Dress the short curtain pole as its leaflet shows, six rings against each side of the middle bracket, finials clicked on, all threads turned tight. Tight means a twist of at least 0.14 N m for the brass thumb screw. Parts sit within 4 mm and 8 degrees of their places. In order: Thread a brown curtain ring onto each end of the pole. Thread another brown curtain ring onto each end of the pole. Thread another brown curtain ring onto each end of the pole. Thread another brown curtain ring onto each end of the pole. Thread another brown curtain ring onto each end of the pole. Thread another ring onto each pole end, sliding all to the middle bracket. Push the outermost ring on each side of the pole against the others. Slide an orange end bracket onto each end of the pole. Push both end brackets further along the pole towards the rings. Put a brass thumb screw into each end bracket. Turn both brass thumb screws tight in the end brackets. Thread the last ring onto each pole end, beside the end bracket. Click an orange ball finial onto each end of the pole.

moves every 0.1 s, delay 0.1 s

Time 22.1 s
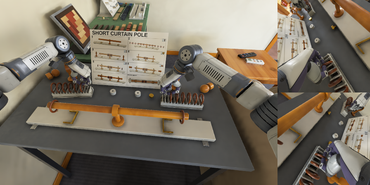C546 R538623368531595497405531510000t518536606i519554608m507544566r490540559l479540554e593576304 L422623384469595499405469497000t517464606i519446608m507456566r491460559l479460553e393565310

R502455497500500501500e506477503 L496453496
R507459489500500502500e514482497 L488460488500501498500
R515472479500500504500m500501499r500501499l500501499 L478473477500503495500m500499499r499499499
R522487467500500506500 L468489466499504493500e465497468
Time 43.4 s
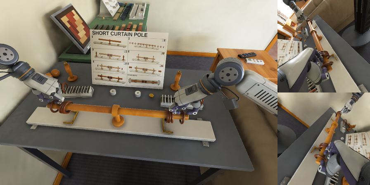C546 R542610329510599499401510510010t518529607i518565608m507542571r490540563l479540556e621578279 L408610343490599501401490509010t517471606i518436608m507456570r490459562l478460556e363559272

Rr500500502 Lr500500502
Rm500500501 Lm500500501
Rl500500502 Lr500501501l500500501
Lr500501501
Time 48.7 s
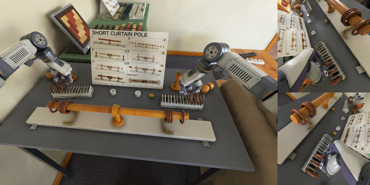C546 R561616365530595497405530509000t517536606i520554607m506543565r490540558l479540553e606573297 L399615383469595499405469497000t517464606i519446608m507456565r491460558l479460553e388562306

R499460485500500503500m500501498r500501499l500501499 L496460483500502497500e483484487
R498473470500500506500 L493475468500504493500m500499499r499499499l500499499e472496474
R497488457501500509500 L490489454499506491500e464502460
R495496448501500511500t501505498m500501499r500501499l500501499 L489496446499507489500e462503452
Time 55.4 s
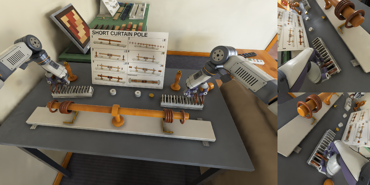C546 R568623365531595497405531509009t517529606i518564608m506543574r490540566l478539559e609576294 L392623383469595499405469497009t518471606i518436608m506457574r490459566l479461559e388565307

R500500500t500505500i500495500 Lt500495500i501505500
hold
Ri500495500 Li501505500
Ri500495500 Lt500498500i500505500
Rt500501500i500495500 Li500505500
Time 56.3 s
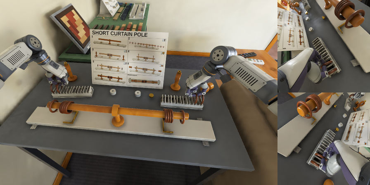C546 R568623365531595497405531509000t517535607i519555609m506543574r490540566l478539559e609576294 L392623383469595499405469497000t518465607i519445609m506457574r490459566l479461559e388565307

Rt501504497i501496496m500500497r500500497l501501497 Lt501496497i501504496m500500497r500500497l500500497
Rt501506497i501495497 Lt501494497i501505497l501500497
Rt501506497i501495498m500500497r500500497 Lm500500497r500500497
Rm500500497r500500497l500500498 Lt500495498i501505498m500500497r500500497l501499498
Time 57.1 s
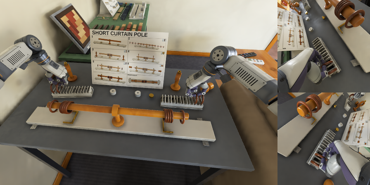C546 R568623365531595497405531509000t518536606i520554607m507544568r491540560l479540554e609576294 L392623383469595499405469497000t518464606i519446608m506456568r490459560l479460554e388565307

R500477500m500500497r500501497l500501498 L500476500m500500497r500499497l500499498
R499461498 L500461498
R498454494500500501500 L500454494500501499500e491478495
R494459485500500504500t501505497i500494497m500501498r499501499l500501499 L500460483500502496500m500499498r499499499l500499499e482484486
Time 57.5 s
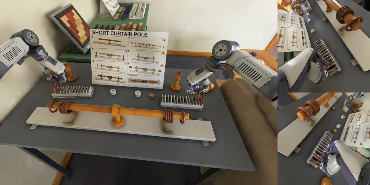C546 R568613364531595497405531509000t517536606i519554608m507544564r491541557l479541552e610570294 L392613383469595499405469497000t518464606i519446608m506456564r490459557l479459552e386560306

R490474472500500507500 L501474469499504493500e473494473
R485488459500500509500 L502489455499506491500e465503461
R482496451501500511500r500502499 L502496447499507489500r500499499e463504452
R482501448501500511500 L502501443499506489500e465502450
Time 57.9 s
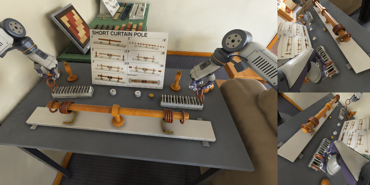C546 R564604353522597498403522509000t517536606i519553608m507545563r490541557l478542551e618571286 L393604371477597501403477503000t518464606i519446608m506455563r490458557l478458551e374559293

R484507446501500510500 L501506442499505490500
R487512450500500507500 L500512447499504493500
R491516457 L498516456
R495514471 L498515470
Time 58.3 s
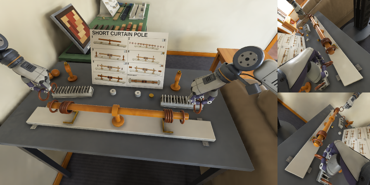C546 R557607334511599500401511510000t517536606i519553608m507545563r490543556l478542551e627574273 L394607350488599501401488509000t518464606i519446608m506455563r490457556l478458551e364558274

R498509486 L499509485
R500503497 L500504496500500499500
hold
hold
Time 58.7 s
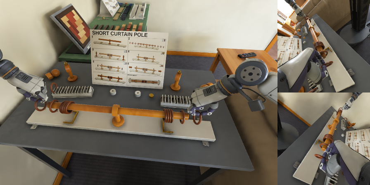C546 R557610328511599499401511510000t517536606i519553608m507545563r490543556l478542551e628575270 L393610344489599501401489509000t518464606i519446608m506455563r490457556l478458551e363558270

hold
hold
hold
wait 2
R488500501 L512500499
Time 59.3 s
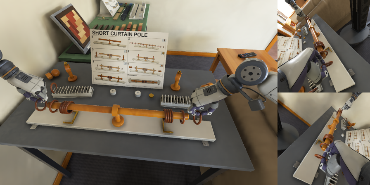C546 R557610328511599499401511510000t517536606i519553608m507545563r490543556l478542551e628575270 L393610344489599501401489509000t518464606i519446608m506455563r490457556l478458551e363558270

R475501503 L525500499
R464501504 L536500498
R461500505 L538500497
R459499504e480504527 L540500496
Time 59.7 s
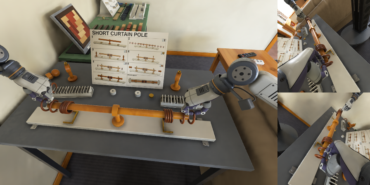C546 R549610329511599499401511509000t517536606i519553608m507545563r490543556l478542551e625577275 L401610344489599501401489510000t518464606i519446608m506455563r490457556l478458551e363558271

R459500503 L541500495
R459500504 L541500495
R459500504 L541501496
R459501504 L541500496
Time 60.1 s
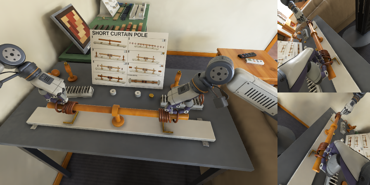C546 R532610331511599499401511510000t517536606i519553608m507545563r490543556l478542551e614579288 L418610342489599501401489509000t518464606i519447608m506455563r490457556l478458551e365560276

R459500504 L541500496e507503515
R459500504 L541500495e508503516
R459500504 L541500496500500499500e510502519
R459500504 L541500496
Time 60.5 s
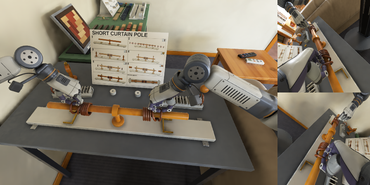C546 R516610332511599499401511509000t517536606i519553608m507545563r490543556l478542551e602581297 L434610340489599501401489510000t518464606i519447608m506455563r490457556l478458551e368562282

R460500504 L539500496
R466501504 L534500496
R474501503t501504499i501496498 L526501497500500500500t501496498i501504497
R485501501t500501499i500499499 L516501498t500499499i500501499
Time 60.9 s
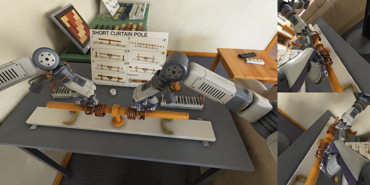C546 R503610333511599499401511509000t517536606i519553608m507545563r490543556l478542551e594581303 L447610339490599501401490510000t518464606i519447608m506455563r490457556l478458551e371563287

R494501500t500499500i500501500 Lt500501500i500499500
Rt500497501i500503500 Lt500503500i500497500
Rt500495501i499505500 Lt500505501i499495500
Rt500491501i498511499m500499505r500498504l500498503 Lt500509501i499488499m500501505r500501502l501502502
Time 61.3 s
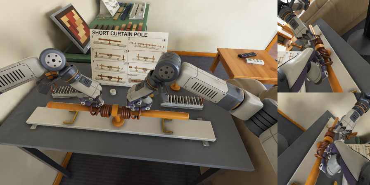C546 R499610334511599499401511509000t517534606i519555608m507545563r490543556l478542551e590581304 L451610339490599501401490510000t518466606i519445608m506455563r490457556l478458551e373563290

Rt500496500i498512500m500498507r500499503l500499503 Lt500505500i498488500m500502507r500502506l501503503
Rt500500499i499507500m500498508r500498507l501498505 Lt500500499i499493500m500502508r500501504l500502506
Ri500501500m500500506r500500504l500500503 Li500499500m500500506r500501503
Ri500498500m500501504r500500504l500500503 Lt500498500i500502500m500499504r500500502l500500503
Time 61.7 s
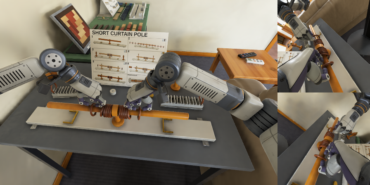C546 R499610334511599499401511510010t517529606i517566608m507542570r490541561l479540555e590581304 L451610339490599501401490510011t518472606i517434608m506458570r490459561l478461556e373563289

Rm500501503r500500502l500500502 Lm500499503l501500502
Rr500500502 Lr500500502
Rr500500502 Lr500500502l500500502
Rr500500502l500499501 Lr500500502
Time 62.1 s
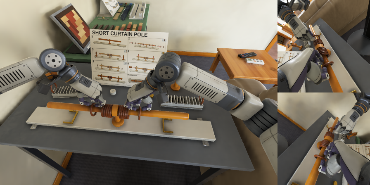C546 R499610334511599499401511510009t517530606i518564608m507543574r490541564l478540558e590581304 L451610339490599501401490510010t518471606i518435608m506457574r490459563l479461558e373563289

Rr500499501 Lr500500502l500500501
Rr500499501
R500493500l501500501 L500493500r500501501
R501482500 L499482500
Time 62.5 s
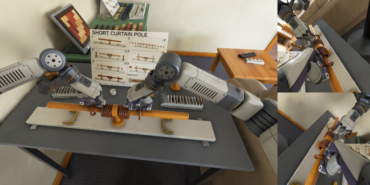C546 R499610334511599499401511510009t517530606i518564608m507543574r490540566l478539559e590581304 L451610339490599501401490510010t518470606i518435608m506457574r490459565l478461560e373563289

R508478499e506486502 L492478501r500500501
R518484498 L482484501
R529493497 L471493503
R535499497 L465499503
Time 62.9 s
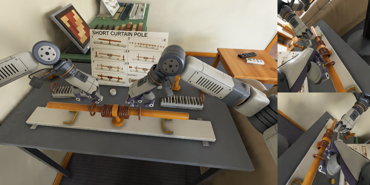C546 R502604333511599499401511510009t517530606i518564608m507543574r490540566l479539559e593578304 L448604339490599501401490510010t518470606i518435608m506457574r490460566l479461560e372561288

R531507497 L468507503
R520514498 L479514502
R505518499 L494518501
R494516501 L506516500
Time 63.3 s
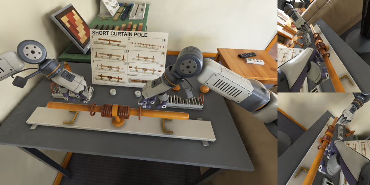C546 R513605332510599499401510510009t517530606i518564608m507543574r490540566l479539560e602579299 L437605340490599501401490509010t518470606i518435608m506457574r490460566l479461560e368561282

R484511502 L517510498
R475505503 L526505497
R473501503 L527501497e508500514
R477499502 L523500498
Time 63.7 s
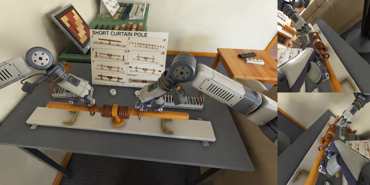C546 R508610333511599499401511510009t517530606i518564608m507543574r490540566l479539560e598581300 L442610339490599501401490510010t518470606i518435608m506457574r490460566l479461560e369563284

R483499501 L517500499
R487500501 L513500498
R491500501 L509500498
hold
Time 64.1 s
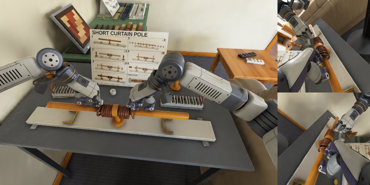C546 R501610334511599499401511509009t517530606i518564608m507543574r490540566l479539560e592581303 L449610339489599501401489510009t518470606i518435608m506457574r490460566l479461560e372563288

R498500500
hold
hold
hold
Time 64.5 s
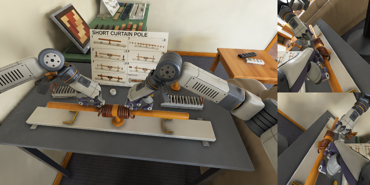C546 R500610334511599499401511510009t517530606i518564607m507543574r490540566l479539560e591581304 L450610339490599501401490510009t518470606i518436607m506457574r490460566l479461560e372563289

R510496499 L490496502
R519490498 L481490502i500500501
R523477498 L478476503
R520465499500501500500 L480465502500499500500
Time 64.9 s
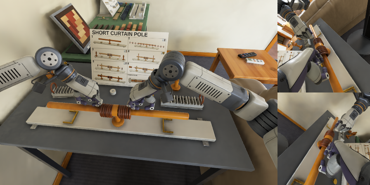C546 R504607333511599499401511510009t517530606i518564608m507543574r490540566l479539560e595579302 L446607339490599501401490510009t518470606i518435608m506457574r490460566l479461560e370561286

R524460502500506501500e519478496 L477461507500494499500
R531465506500513502500 L471465512500487498500i500500499
R538476510501520503500 L466475517500480497500
R540486512502524504500 L463486520500476496500
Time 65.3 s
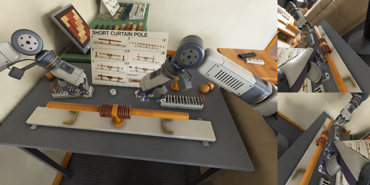C546 R514594334509600499402509520009t517530606i518564608m507543574r490540566l479539560e604573299 L437594342492600500400492499009t518470606i518436608m506457574r490460566l479461560e367557281

R541494513502527504500 L462494522501474496500
R540496514502527504500 L463496522501474496500
R537496513501525504500 L466496520501475496500
R532497511501521503500 L471497517501478496500
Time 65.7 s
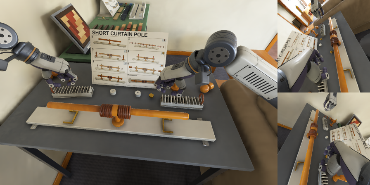C546 R527591339503600499413503549009t517530606i518564608m507543574r490540566l479539560e613572291 L424591349497600499405497470009t518470606i518436607m506457574r490460566l479461560e364556275

R521498507501513502500 L481498511501486498500
R509499503
hold
hold
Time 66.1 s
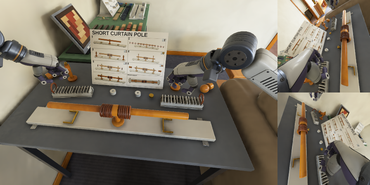C546 R536590342500600500424500565009t517530606i518564608m507543574r490540566l479539560e619572285 L416590354500600500413500451009t518470606i518436607m506457574r490460566l479461560e363555271

hold
Lt500501501i500499502m500500501
Lt500507509i499491511m499499512
Lt501522517i501476518m498487534
Lt500531516i505465514m498456547
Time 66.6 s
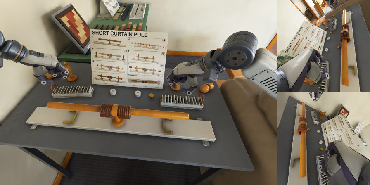C546 R536590342500600500424500565009t517530606i518564608m507543574r490540566l479539560e619572285 L416590354500600500413500451012t518472609i517433612m506457577r490460566l479461560e363555271

Lt498532508i505470505m500442538
Lt498521501i505484499m502456517
Lt498511498i503495499m502475502
Lm501490499
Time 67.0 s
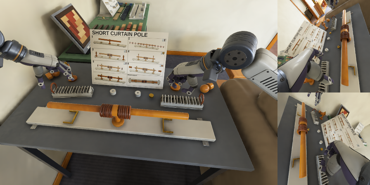C546 R536590342500600500424500565009t517530606i518564608m507543574r490540566l479539560e619572285 L416590354500600500413500451093t517508624i522396625m505404626r490460566l479461560e363555271

hold
Lt499501500
Rt501497504i500503505m499500503 Li500498499
Rt501488513i499515514m499502518
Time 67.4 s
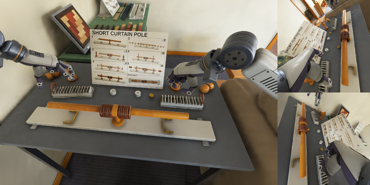C546 R536590342500600500424500565009t517530606i518564608m507543574r490540566l479539560e619572285 L416590354500600500413500451096t516512623i524396625m506394625r490460566l479461560e363555271

Rt502472518i501529517m498522541
Rt500467514i503532511m500547547
Rt498472505i505522503m501559531
Rt497485499i506510500m502537510
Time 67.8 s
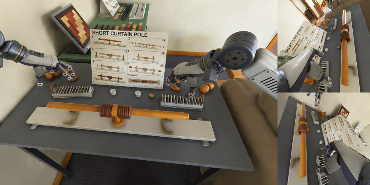C546 R536590342500600500424500565071t518499625i519597626m505574622r490540566l479539560e619572285 L416590354500600500413500451096t515512623i523398626m506394625r490460566l479461560e363555271

Rt497492498i504506499m501521500
Rm500508499
hold
hold
